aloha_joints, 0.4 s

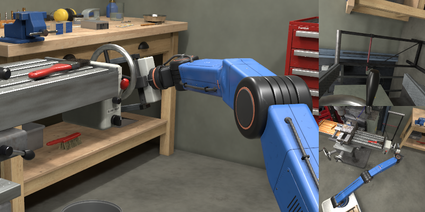R joints 87 49 49 -104 -46 5, 521 -1192 839, 73 -63 -27, -19 19 -96, 128. Camera 741 377 1186, -23 -94 -25, -97 23 3
[1.517, 0.849, 0.864, -1.814, -0.799, 0.085, 1.00]

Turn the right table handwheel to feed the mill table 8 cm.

[1.588, 0.715, 1.069, -1.752, -0.854, -0.028, 1.00]
